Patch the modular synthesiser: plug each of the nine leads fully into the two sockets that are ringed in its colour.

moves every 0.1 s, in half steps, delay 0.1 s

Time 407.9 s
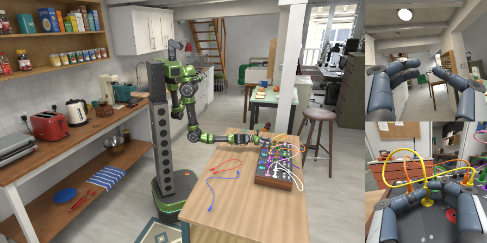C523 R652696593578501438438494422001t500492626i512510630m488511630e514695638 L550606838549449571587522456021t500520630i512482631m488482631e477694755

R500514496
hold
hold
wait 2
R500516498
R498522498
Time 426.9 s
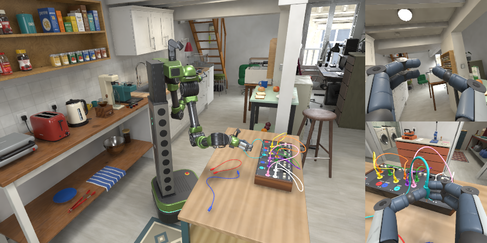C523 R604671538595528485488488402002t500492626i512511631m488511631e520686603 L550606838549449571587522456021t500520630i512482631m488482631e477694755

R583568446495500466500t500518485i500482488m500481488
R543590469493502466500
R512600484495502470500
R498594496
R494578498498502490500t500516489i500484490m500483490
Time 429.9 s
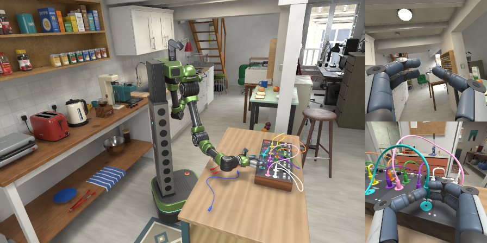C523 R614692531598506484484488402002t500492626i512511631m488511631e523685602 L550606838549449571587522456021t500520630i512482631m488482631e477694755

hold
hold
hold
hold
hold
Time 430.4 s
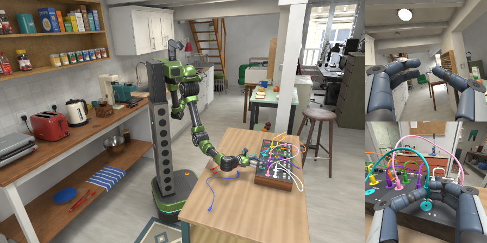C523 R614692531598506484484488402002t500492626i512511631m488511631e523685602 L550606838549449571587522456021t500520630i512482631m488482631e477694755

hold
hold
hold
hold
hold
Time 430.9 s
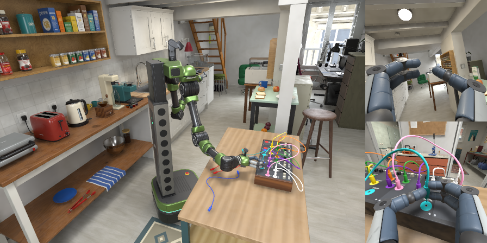C523 R614692531598506484484488402002t500492626i512511631m488511631e523685602 L550606838549449571587522456021t500520630i512482631m488482631e477694755

R496504498502498498500
R492508498504498496500
R490512498506500492500
R494512498
R498512498
R504512498
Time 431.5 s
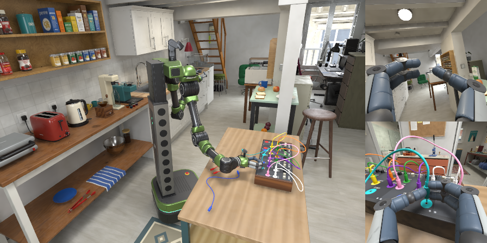C523 R613694532599504484484491402002t500492626i512511631m488511631e522685602 L550606838549449571587522456021t500520630i512482631m488482631e477694755

R506512498
R504514496
R500514496
R500514498t500515489i500485490m500484490
R500514498t500517487i500483489m500483489
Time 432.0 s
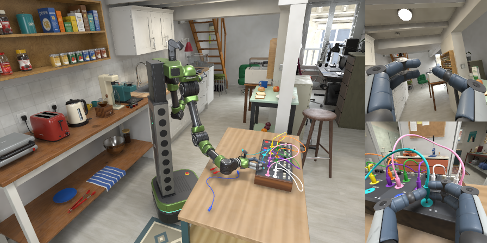C523 R613695532599503484484491402002t500492626i512511631m488511631e523685601 L550606838549449571587522456021t500520630i512482631m488482631e477694755

Rt500519485i500482488m500481488
hold
hold
hold
R502510496
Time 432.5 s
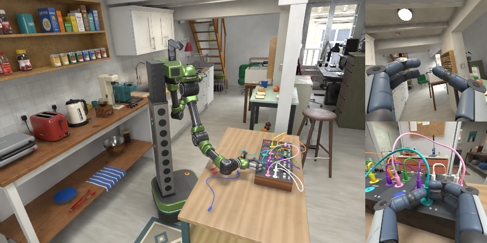C523 R613696532599503484484491402002t500492626i512511631m488511631e523685601 L550606838549449571587522456021t500520630i512482631m488482631e477694755

R502512496
R504514496
R502516496
R502514496
hold
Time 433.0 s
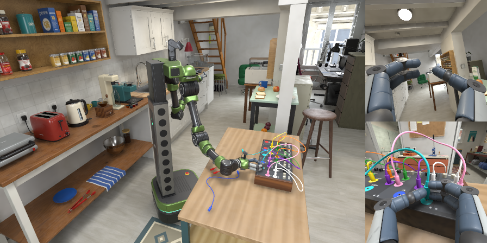C523 R614697531599503484484491402002t500492626i512511631m488511630e523685601 L550606838549449571587522456021t500520630i512482631m488482631e477694755

hold
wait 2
R500514498
R500518498
R498524498
R498528498
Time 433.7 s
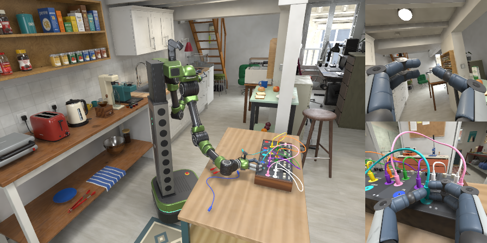C523 R614697531599503484484491402002t500492626i512511631m488511630e523685601 L550606838549449571587522456021t500520630i512482631m488482631e477694755

R498532498
R498530498
R496532498
R496538498
R496542500
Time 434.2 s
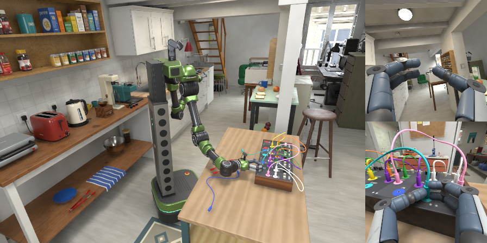C523 R614698531599502484484490402002t500492626i512511631m488511631e523684600 L549606839548449571587522456021t500520630i512482631m488482631e477694755

R494546500
R500506494500500500500
hold
hold
hold
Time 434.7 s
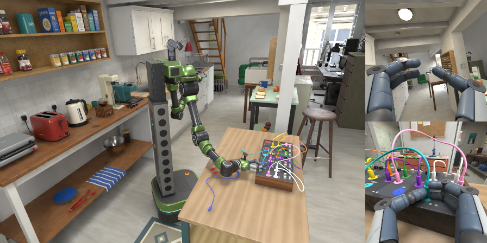C523 R614698531599502484485489402002t500492626i512512631m488511631e523684600 L550606838549449571587522456021t500520630i512482631m488482631e477694755

hold
hold
R498502498
hold
hold
hold
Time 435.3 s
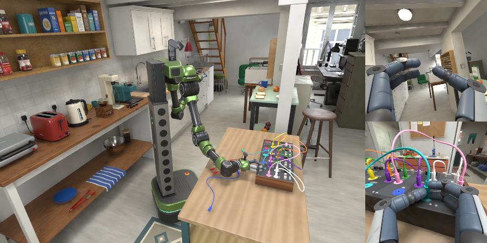C523 R614698531599502484484490402002t500492626i512511631m488511631e523684600 L550606838549449571587522456021t500520630i512482631m488482631e477694755

Ri500481487m500481487
Rt500516488i500484489m500484489
Rt500505496i500493495m500494495
Rt500492502i500504499m500504499
Rt500488503i500507500m500508500
Rt500488504i500508500m500508501
Rt500493502i500505500
Rt500498500i500502500m500502500
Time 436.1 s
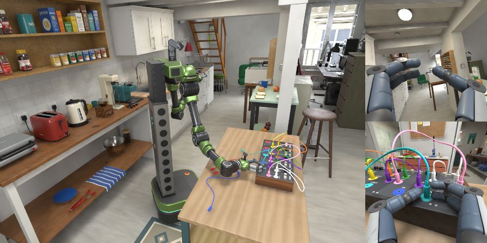C523 R614698531599502484484490402020t500481630i512518631m488518631e523684600 L550606838549449571587522456021t500520630i512482631m488482631e477694755

hold
R482502500t500501500
R454500503
R432488508504502502500
R426466510508506506500
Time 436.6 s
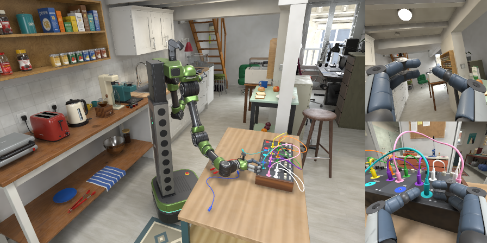C523 R609698532599502484484490402021t500480630i512519631m488519631e521686603 L550606838549449571587522456021t500520630i512482631m488482631e477694755

R438444514516510512500
R458428519524516519500
R477422529529520523500
R491420540533524525500
R499428554535526527500
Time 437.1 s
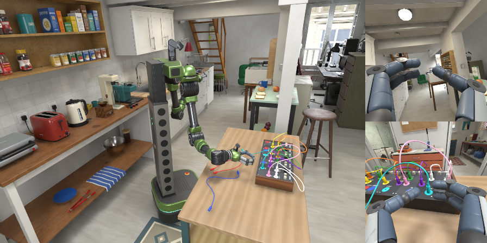C523 R601684537595518474474502404021t500481630i512519631m488519631e516690613 L550606838549449571587522456021t500520630i512482631m488482631e477694755

R502440566535526527500
R502454578535526527500
R504468584535526525500
R504480588535526527500
R504488590535524527500
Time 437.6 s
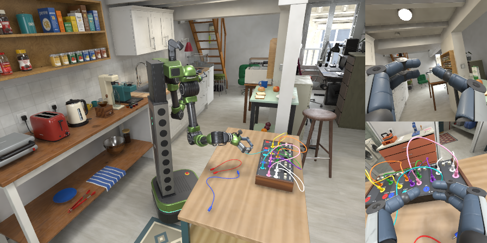C523 R601675552583543465454518413021t500481630i512519631m488519631e514693625 L550606838549449571587522456021t500520630i512482631m488482631e477694755

R504494590535524527500
R504496590535524527500
R504498590535524527500
R504498590535526527500
R506500590535526527500
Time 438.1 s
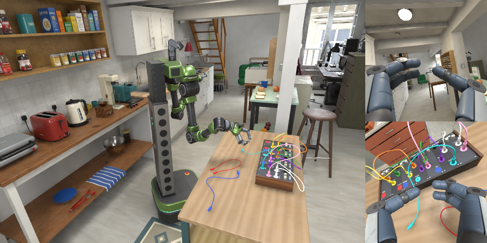C523 R602675571566566465436527428021t500481630i512519631m488519631e513694632 L550606838549449571587522456021t500520630i512482631m488482631e477694755

R506500588535526527500
R506502588535524527500
R504504588535524527500
R506514584535524527500
R504526580535526529500
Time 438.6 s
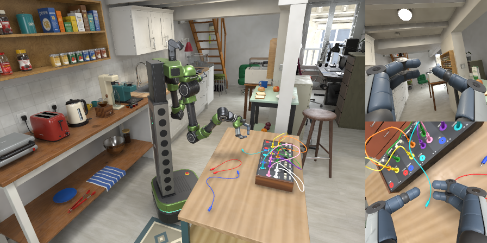C523 R603676590546585474419528448021t500481630i512519631m488519631e515694633 L550606838549449571587522456021t500520630i512482631m488482631e477694755

R504544572535526529500
R504558562535526529500
R505572548535524527500
R503580538535524527500
R503586528535524527500
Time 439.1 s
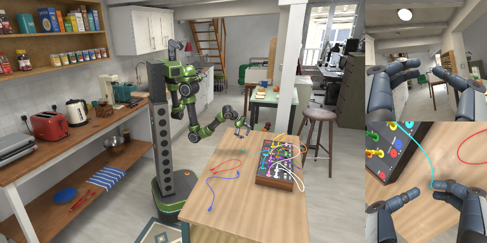C523 R604687603525596490407521469021t500481630i512519631m488519631e517694634 L550606838549449571587522456021t500520630i512482631m488482631e477694755

R501588524535526529500
R502588518533524527500
R502588516531524527500
R502582510525520521500
R500576506518514514500
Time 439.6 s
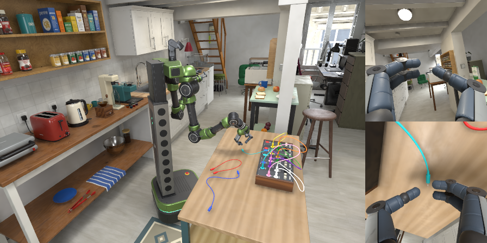C523 R604705607506599510401507489021t500481630i512519631m488519631e517694635 L550606838549449571587522456021t500520630i512482631m488482631e477694755

R498558502
R498536500
R498514498502500500500
hold
hold
